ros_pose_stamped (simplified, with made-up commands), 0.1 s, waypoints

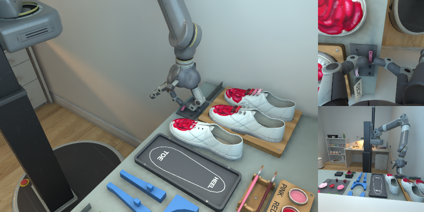R 386 -433 26, 0 0 -100, -18 98 0, 12, tips 0 -19 158, 30 124 157, 0 16 160, -30 124 157. Base. Camera -174 -943 645, 50 59 -63, 73 -68 -5
pose: {position: {x: 0.3859, y: -0.4335, z: 0.0263}, orientation: {x: 0.089, y: -0.996, z: 0.001, w: 0.000}}
gripper: {position: 0.0121}
thumb: {thumb_x: 0.0000, thumb_y: -0.0192, thumb_z: 0.1581}
index: {index_x: 0.0303, index_y: 0.1245, index_z: 0.1569}
middle: {middle_x: 0.0000, middle_y: 0.0162, middle_z: 0.1601}
ring: {ring_x: -0.0303, ring_y: 0.1245, ring_z: 0.1570}
base: {forward: 0.0000, left: 0.0000, turn_left: 0.000}

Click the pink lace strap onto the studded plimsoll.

pose: {position: {x: 0.3856, y: -0.4326, z: 0.0216}, orientation: {x: 0.089, y: -0.996, z: 0.001, w: -0.001}}
gripper: {position: 0.0095}
thumb: {thumb_x: 0.0000, thumb_y: -0.0166, thumb_z: 0.1582}
index: {index_x: 0.0303, index_y: 0.1248, index_z: 0.1567}
middle: {middle_x: 0.0000, middle_y: 0.0138, middle_z: 0.1601}
ring: {ring_x: -0.0303, ring_y: 0.1246, ring_z: 0.1569}
base: {forward: 0.0009, left: 0.0000, turn_left: -0.001}
